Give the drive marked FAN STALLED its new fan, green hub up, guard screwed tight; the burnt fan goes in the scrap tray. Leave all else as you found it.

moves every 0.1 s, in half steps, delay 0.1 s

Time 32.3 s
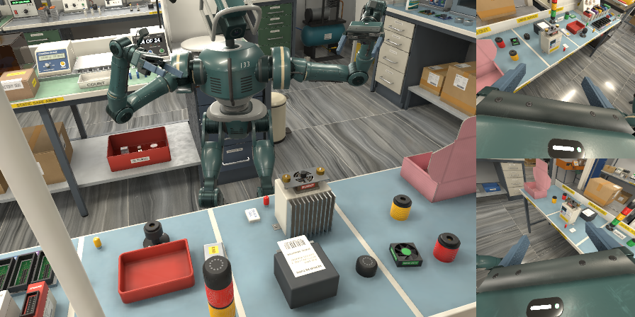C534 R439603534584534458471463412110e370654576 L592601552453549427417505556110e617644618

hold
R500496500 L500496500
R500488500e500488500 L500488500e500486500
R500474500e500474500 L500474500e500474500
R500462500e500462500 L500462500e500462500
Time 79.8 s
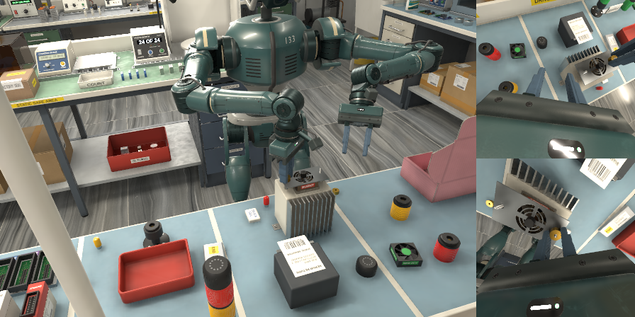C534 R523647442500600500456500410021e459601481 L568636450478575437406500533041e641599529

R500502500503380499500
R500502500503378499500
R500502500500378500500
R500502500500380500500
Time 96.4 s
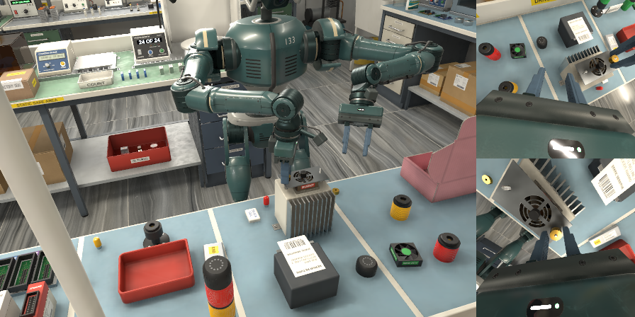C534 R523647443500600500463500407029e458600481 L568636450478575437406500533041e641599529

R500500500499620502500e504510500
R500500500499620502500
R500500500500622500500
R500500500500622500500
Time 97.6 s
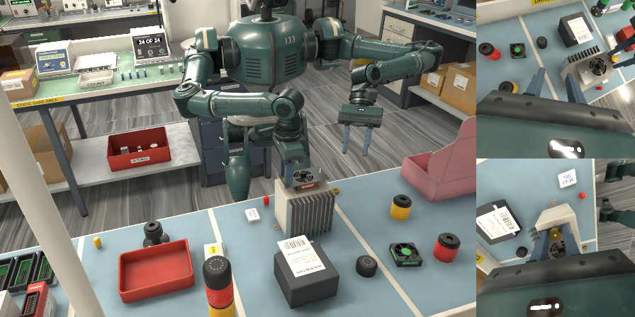C534 R523647443500600500492500600029e459604481 L568636450478575437406500533041e641599529

R500500500500526500500
hold
hold
hold
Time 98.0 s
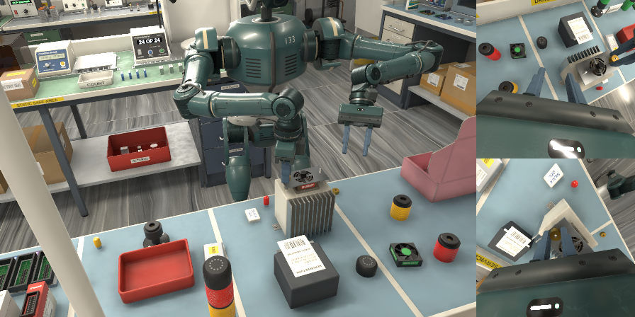C534 R523647442500600500524500597021e459605481 L568636450478575437406500533041e641599529

R499500502500450500500
R499500502500400500500
R501500503500380500500
R501500503500378500500
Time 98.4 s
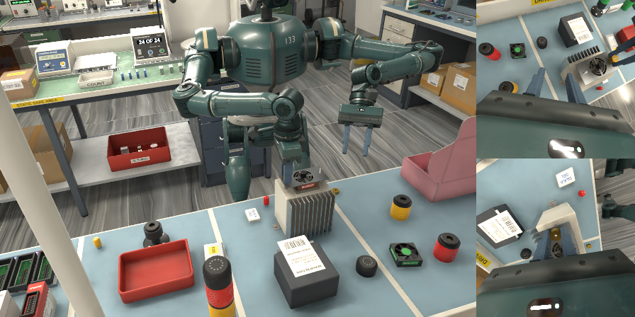C534 R523647442500600500478500597021e459604481 L568636450478575437406500533041e641599529

R501500503500378500500
R501500503500378500500
R501500503500378500500
R501500503502378501500
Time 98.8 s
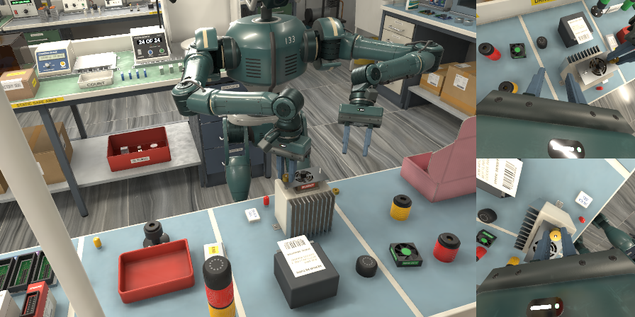C534 R523647442500600500410500544021e459602481 L568636450478575437406500533041e641599529

R501500503502376501500
R499500502502376501500
R499500502502378501500
R499500502502378501500
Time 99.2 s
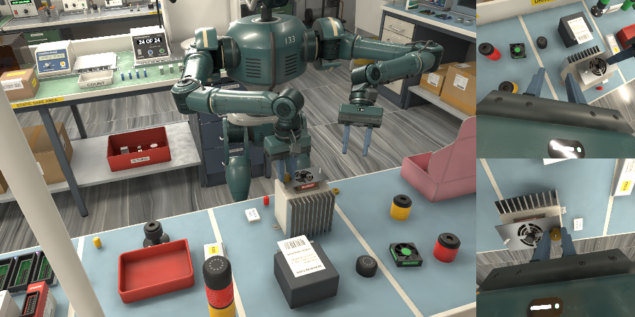C534 R523647442500600500410500457021e459601481 L568636450478575437406500533041e641599529

R499500502500378500500
R499500502500376500500
R499500502502378501500
R499500502502378501500
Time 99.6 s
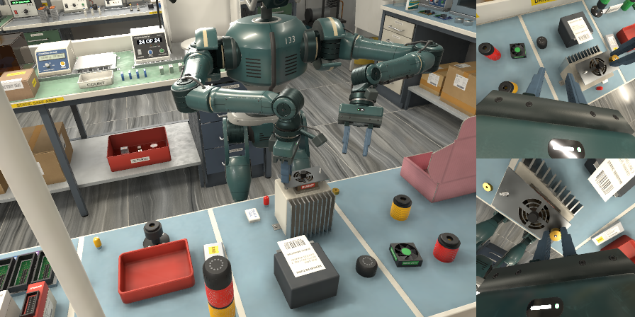C534 R523647442501600500477500403021e458600481 L568636450478575437406500533041e641599529

R499500502502378501500
R499500502502378501500
R499500502502378501500
R499500502502378501500
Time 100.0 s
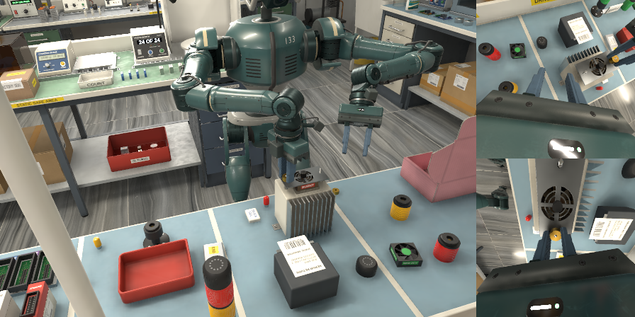C534 R523647442500600500562499421021e458599481 L568636450478575437406500533041e641599529

R499500502502380501500
R499500502502380501500
R499500502502380501500
R500500500502380501500
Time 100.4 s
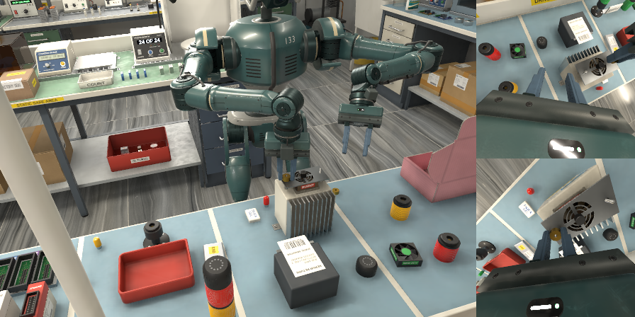C534 R523647443501600500600499499021e458598481 L568636450478575437406500533041e641599529

R500500500502378501500
R500500500500386500510
R500500500500428500507
hold
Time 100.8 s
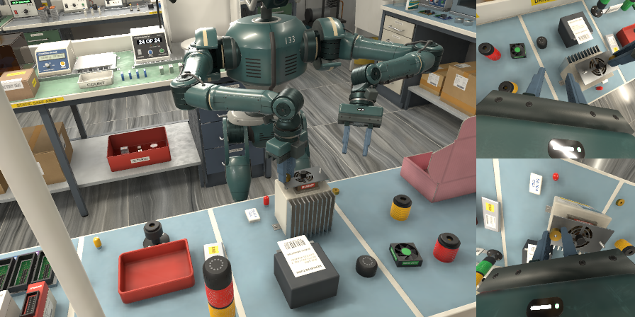C534 R523647443501600500568500573027e458598481 L568636450478575437406500533041e641599529

R500498500500496500500
hold
hold
hold
R500500500499550502500
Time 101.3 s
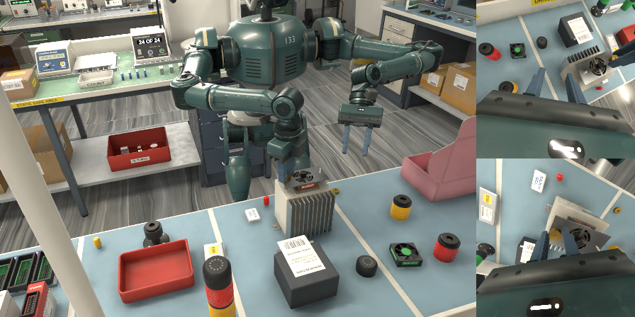C534 R523646443501600500564500576028e458598481 L568636450478575437406500533041e641599529

R500500500499598502500
R500500500500616500500
R500502500500618500500e499512502
R500502500500620500500
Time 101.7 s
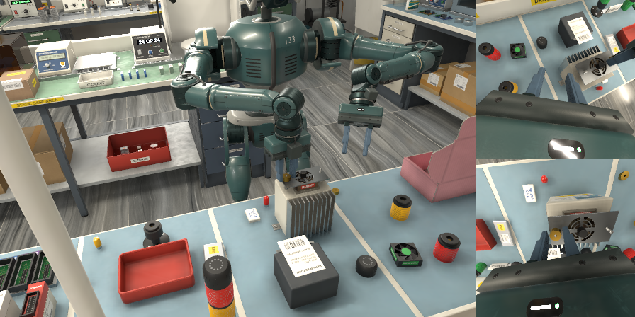C534 R523646443500600500595500530028e458598481 L568636450478575437406500533041e641599529

R500500500500620500500
R500500500500618500500
R500500500500618500500
R500500500498618499500
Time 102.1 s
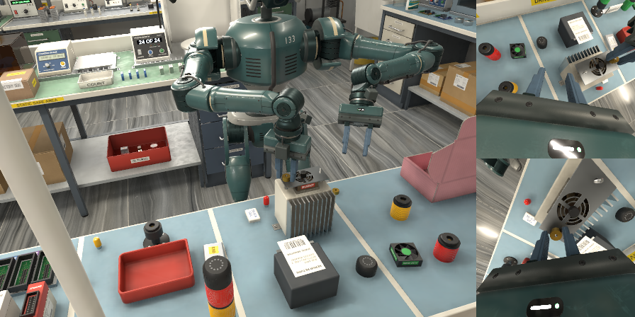C534 R523647443500600500584500445028e459599481 L568636450478575437406500533041e641599529

R500500500498618499500
R500500500500618500500
R500500500500618500500
R500502500500620500500
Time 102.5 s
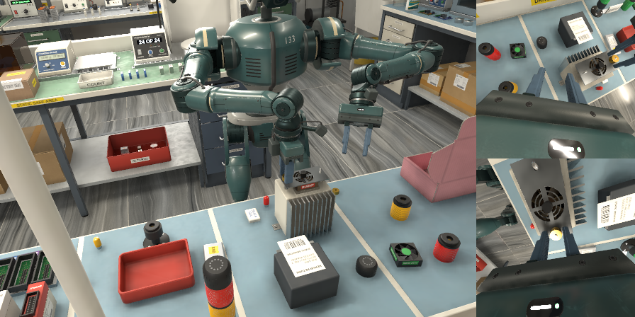C534 R523646443501600500512500401028e458600481 L568636450478575437406500533041e641599529

R500502500500620500500
R500500500500618500500
R500500500499610502472
R500500500499570502500
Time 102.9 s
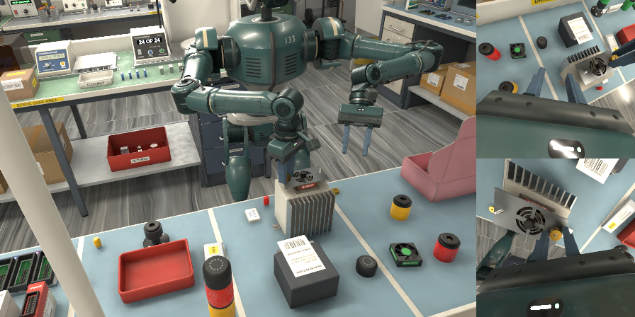C534 R523647443501600500431500428028e458601481 L568636450478575437406500533041e641599529

R500500500500526500500
hold
hold
hold
R500498500500450500500
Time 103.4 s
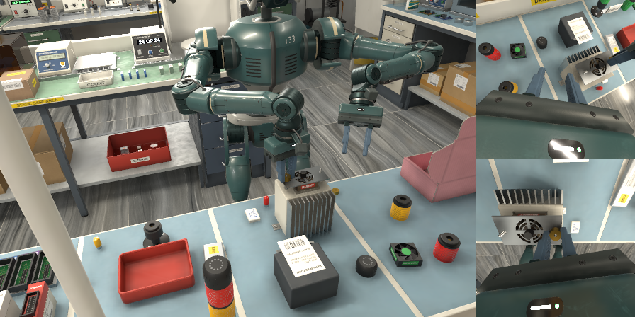C534 R523647443500600500412500453021e459601481 L568636450478575437406500533041e641599529

R500498500500402500500
R500498500500382500500
R500498500502382501500
R500496500502382501500
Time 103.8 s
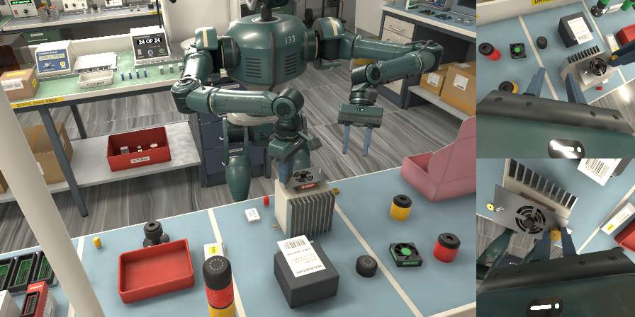C534 R523647442500600500452500412021e458600481 L568636450478575437406500533041e641599529

R502496501501382498500
R502496501501380498500
R502496501502380501500
R502496501502380501500
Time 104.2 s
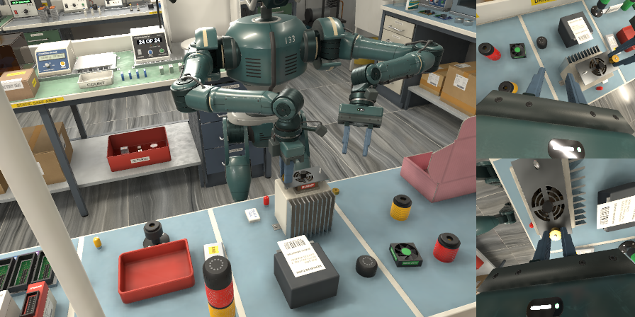C534 R523647442500600499536499407021e458599481 L568636450478575437406500533041e641599529

R501494503502382501500
R501494503502380501500
R501494503502380501500
R501494503502382501500
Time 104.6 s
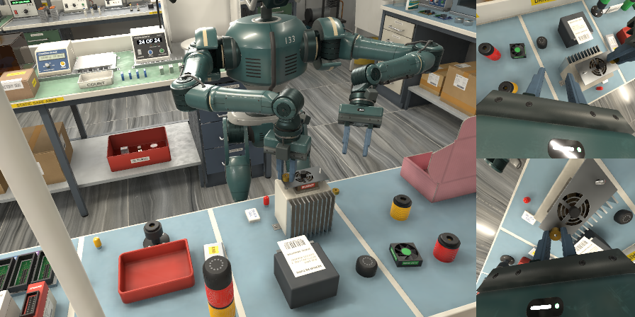C534 R523647442500600499595500469021e458599481 L568636450478575437406500533041e641599529

R499492502502382501500 L501500503
R499492502502380501500
R499492502502388501500
R499502502502430501500
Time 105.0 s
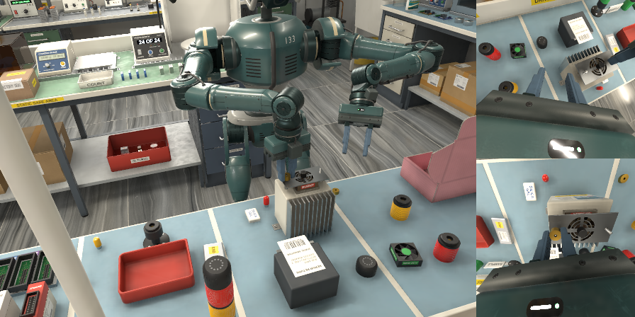C534 R523646442500600500585500553021e458597481 L568636450478575437406500533041e641599529

R499502502500474500500
R499502502500496500500
hold
R499500502 L497500501
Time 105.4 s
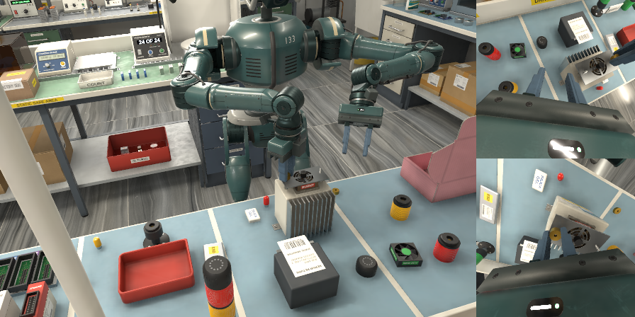C534 R523646442500600500564500577021e458597481 L568636450478575437406500533041e641599529

R499492502 L487500499
R497482501 L472498500
R489468499500502500500 L452498500
R476458493500506500500 L434498499
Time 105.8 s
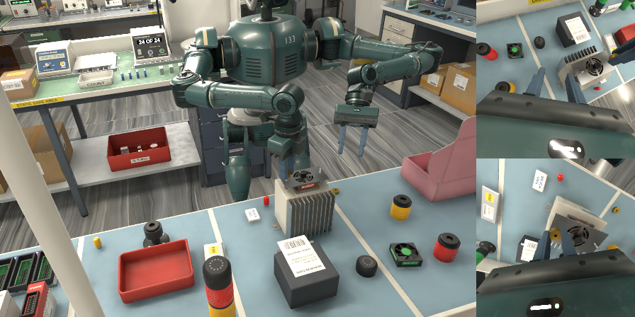C534 R523643442500600500564500577021e458596481 L564636450478575437406500533041e640599527

R456456484500512500500 L418500499
R439464477500516500500 L411500498
R432488478500520500500 L416498498e438496442
R434514479502522501500e455514507 L425498499e447492452
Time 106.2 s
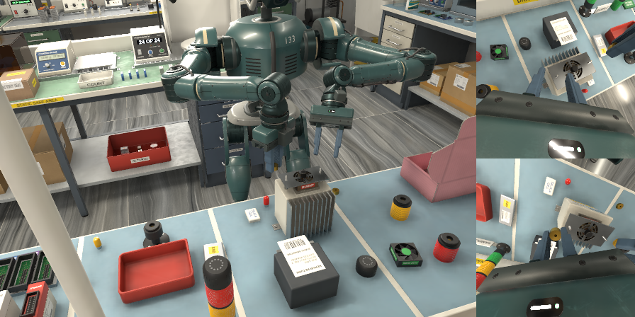C534 R513635439501600500571500571021e453592481 L547636450478575438406500533041e630600515

R448550482502524501500 L444498501500500500500
R463580488499524502500 L465502501
R474594492499522502500 L484498500
R476600493500522500500 L496500500
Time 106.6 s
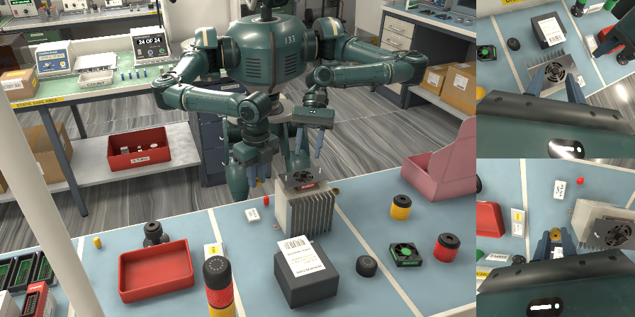C534 R502647436500600500582500557021e445598482 L536636450478575438406500533041e620599507

R476604493500524500500
R476604493500524500500
R479600493498522499500
R481594494498520499500
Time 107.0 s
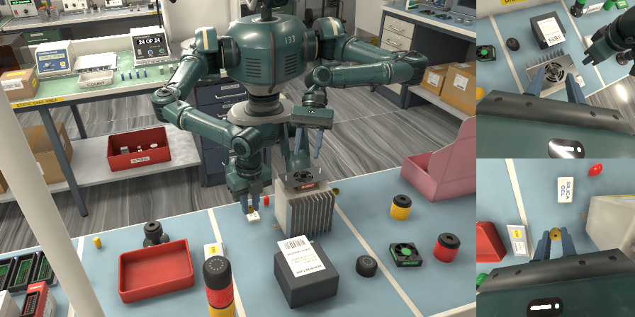C534 R497670434500600501591500542021e442608484 L536636450478575438406500533041e620599507

R484582496499516502500
R489566499499512502500
R494548499500506500500
R496532500
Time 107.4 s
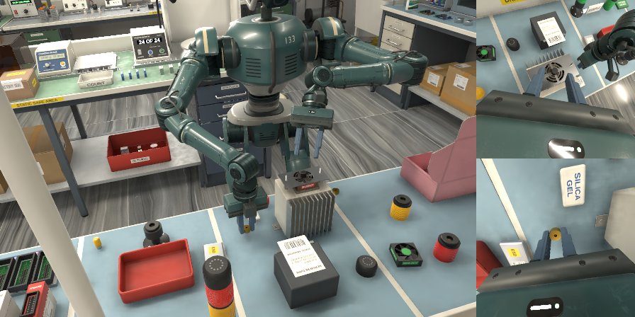C534 R494686433499600500595501532021e443616486 L536636450478575438406500533041e620599507

R500520500
R500510500500500500517
R502506501
hold
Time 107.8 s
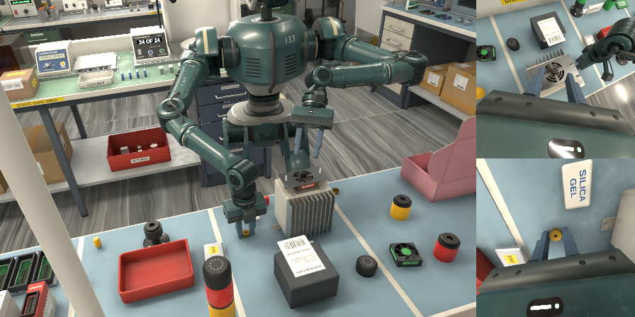C534 R494690433500600500595500532030e443618486 L536636450478575438406500533041e620599507

hold
hold
hold
R503494502 L496518491500500500489
R504484500500502500500 L494534483
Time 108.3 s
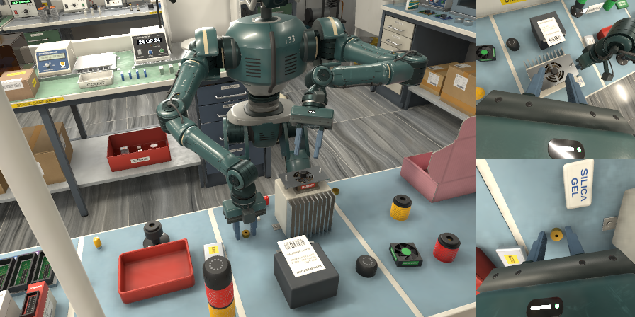C534 R494690433500600500595500531038e443619486 L536636450478575437406500533040e620599507

R501468498498514499500 L491544479
R501454498497530498534 L489544478
R499448497493554496500 L491534483
R500448496490574494500 L495520488500500500470
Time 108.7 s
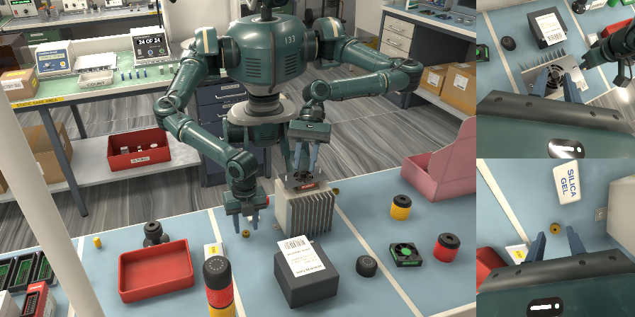C534 R494682433501600498599500516046e442616486 L534646445478575438406500533030e617604506

R500446496489590491500
R500448496490598490500
R501448494490604485500 L500500500
R501448494489604482500
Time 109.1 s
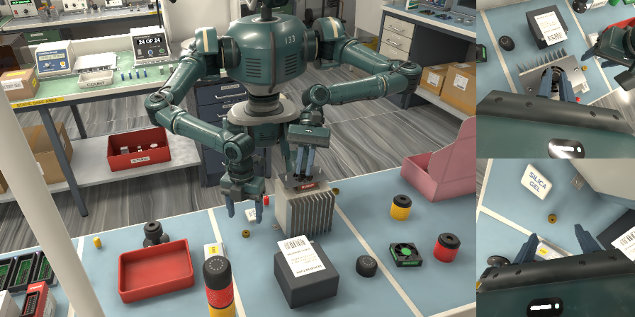C534 R494671432503599489587492451072e436612487 L534647444478575438406500533015e616605505

R498448495490604481500
R500450496492602477500
R501450494493602475500
R503450495494602474500
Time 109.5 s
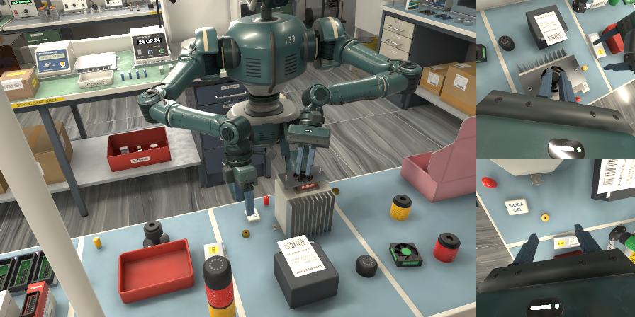C534 R494660431507598479527478406072e431610488 L534647444478575438406500533014e616605505

R500448496494600469500
R500448496495600468500
R500450496496598466500
R500450496496596463500
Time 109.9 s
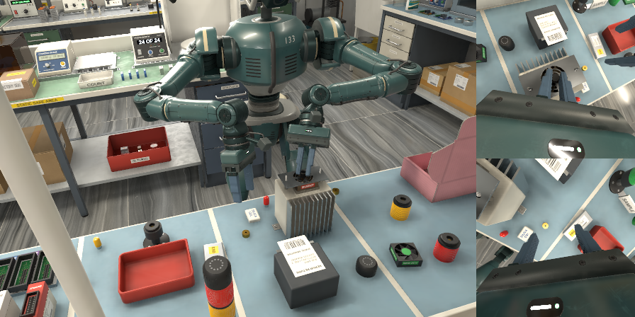C534 R495648430509595470452478415072e429609489 L534647444478575438406500533014e616605505

R500454496497590464500
R500458496498580467500
R502468497499560474500
R501480498498538483500
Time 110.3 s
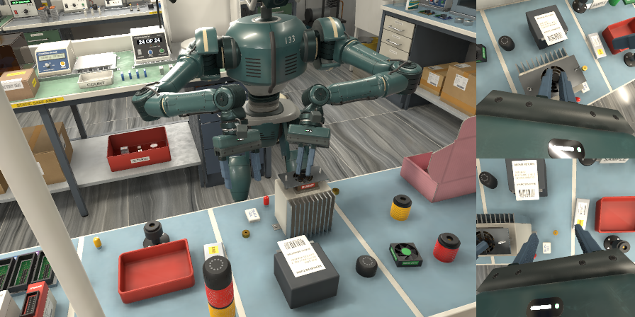C534 R495639429511591461408495461072e427609490 L534647444478575438406500533014e616605505

R501490498499518493500
R500498500499506497500
R500500500
hold
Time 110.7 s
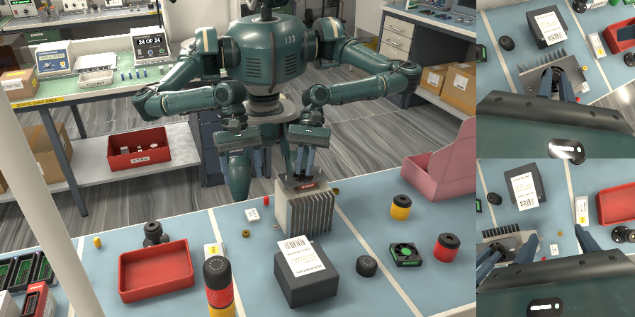C534 R495637429512590459404500473072e427609490 L534647444478575438406500533014e616605505

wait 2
L500492500
L500482500
L503470502
R502500501 L510462503
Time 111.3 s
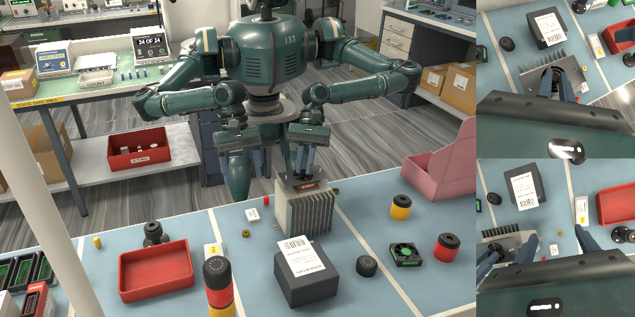C534 R495637429512590459404500473072e427609490 L534645444478575438406500533014e616604505

R512500507 L528462507e524474514
R525500516 L550470512
R544498527 L577482518500502500500
R560498536 L594492521
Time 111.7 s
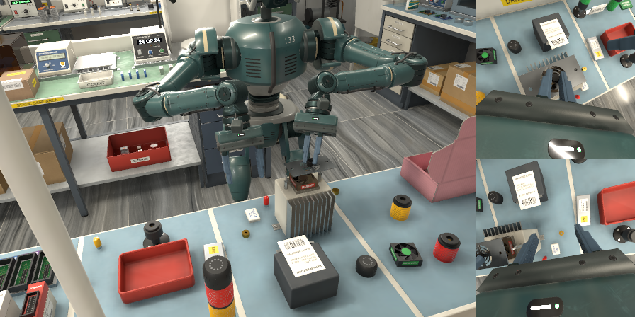C534 R497637431512591459404500473072e429610489 L540638446478575438406500533014e621600508

R576500545 L602500523
R582500551 L599510524e569496578
R583500552 L585528520
R583500552 L569548516
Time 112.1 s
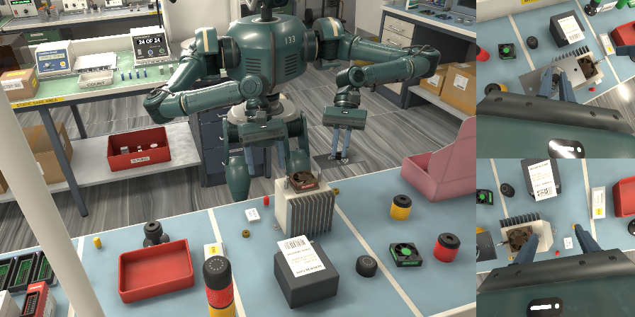C534 R512637440511591459404500473072e438610485 L560638451478575438406500534014e637600523

R579498547 L549574511
R569500541 L533594507
R550500530 L525604505500500500500
R532500520 L520606505
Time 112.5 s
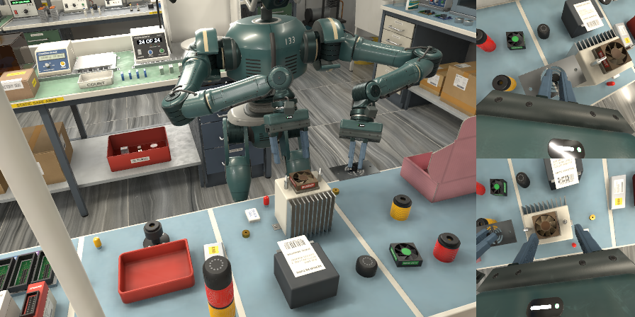C534 R529637450511591459404500473072e452610482 L572653453478575438406500534014e643605534

R516500509 L518604505e499534511
L518602505e496530507
L514586503500502500500
L512572502
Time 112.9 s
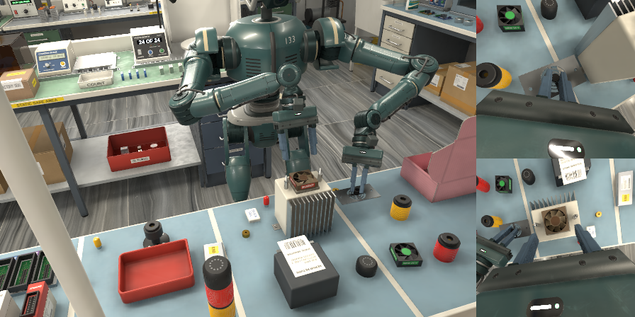C534 R533637453511591459404500473072e456610482 L576675454478575438406500534014e643613536

L506552501
L502534501
L500518500
L500512500500500500521
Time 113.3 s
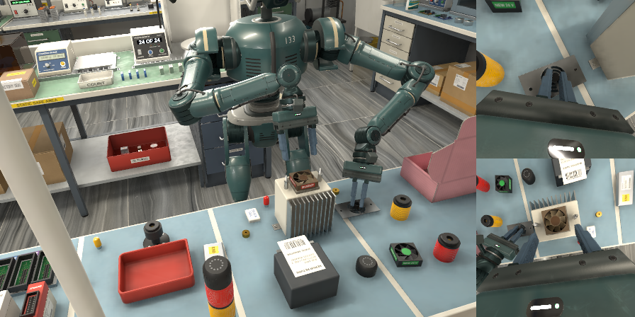C534 R533637453511591459404500473072e455610482 L578688455477575438406500535014e642619537

L500506500
hold
hold
hold
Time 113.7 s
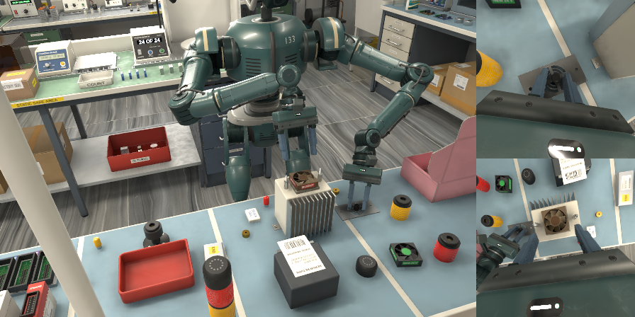C534 R533637453511591459404500473072e455610482 L578689455477575438406500535035e641619536

hold
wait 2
R502522497500500500497 L501492503
R504546493 L503482504
R502560488500502500500 L505470498500498500500
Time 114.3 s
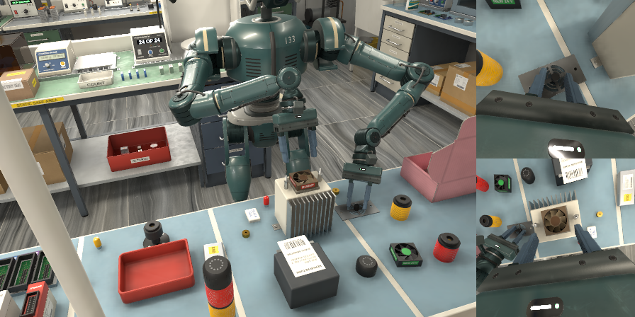C534 R533640452511591459404500473069e455611482 L578688455477575438406500535035e642619537

R503558486 L511462488500494500540
R502544488 L520456468502490501540
R502526492500500500486 L529458449503486499540e493476475
R502510497 L536466428503482499534e486480464
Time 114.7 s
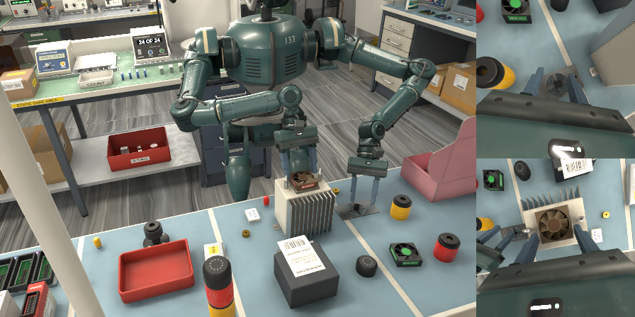C534 R534651449511591459404500473065e455616483 L581680451480576438405499530051e643616537

L538476416503478499500e477486455
L542484409503476499500
R500504500501500498494 L542492409503478499500
L539496414503480499500
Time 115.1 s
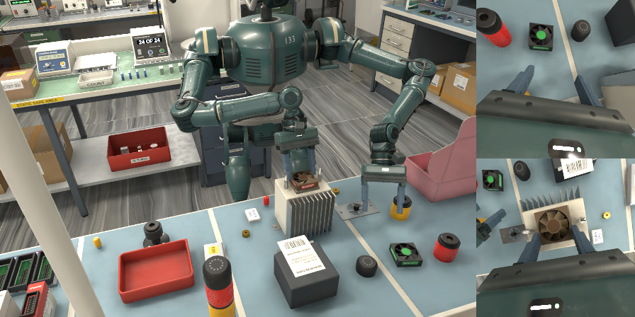C534 R534651449511591459404500474059e455616483 L590675433491577437401500514080e638613527

L536500424501482498500
L527500444500486500500
L518500464500490500500
L510500483
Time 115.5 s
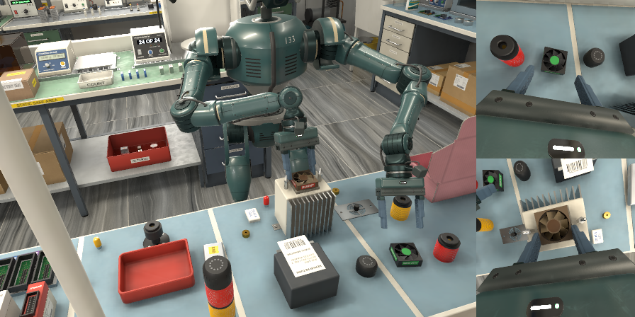C534 R534651449511591459404500474059e455616483 L596675418498578437400499502080e630614519

L504500493
hold
hold
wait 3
R500494500 L498520492500498500493
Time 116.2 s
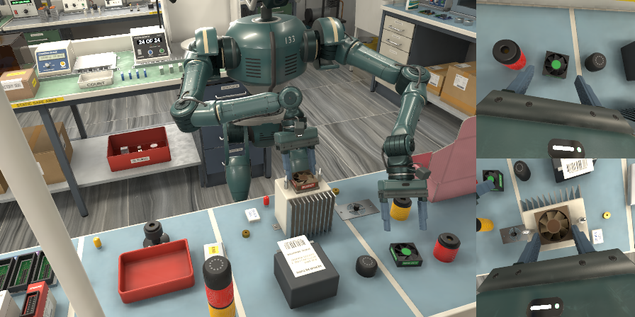C534 R534651449511591459404500474059e455616483 L597675417499578437400500501080e629614517

R500482500 L497540485
R499460497500500500500 L497550477
R495444497 L499548477
R480436491500502500500 L498538483
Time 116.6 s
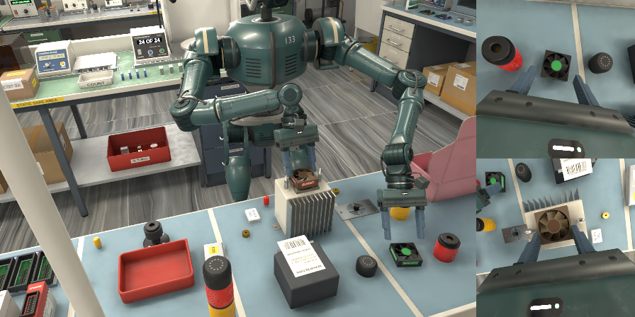C534 R534647449511591459404500474059e455615483 L597682414500578437400500500073e625617515

R461436483 L500522488498500499482
R441438474500504500500 L499508493
R426444468 L499502497
R418460463500504500500
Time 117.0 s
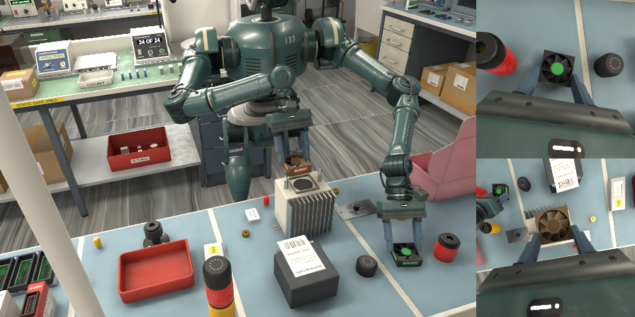C534 R526633446511591459403500475059e451608482 L597687411500578437400500500060e621620513

R414478461502504501500
R414506461501506503500 L502500501500500500494
R412526460499506502500
R411542462500504500500 L500500500
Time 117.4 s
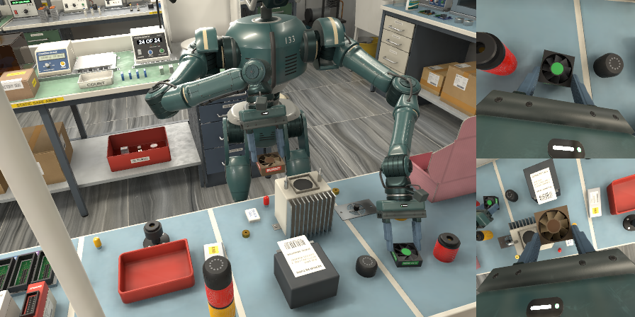C534 R508628437509591459402500478059e438606485 L597687411500578437400500500059e621620513

R411546462500504500500
R411550462500506500500
R410550461499506502500
R410548461499504502500
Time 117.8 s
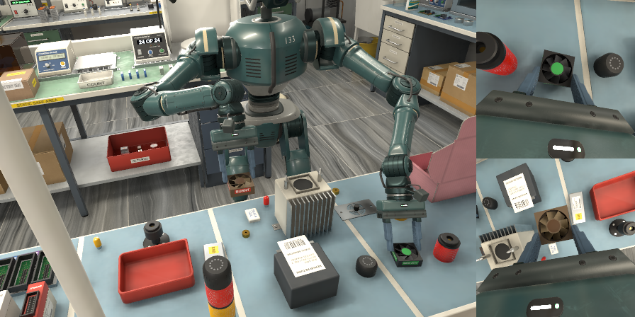C534 R489638429508591459402500482059e425610491 L597687411500578437400500500059e621620513

R411548462500504500500
R413548463500504500500
R413546463500504500500
R411546463500506500500
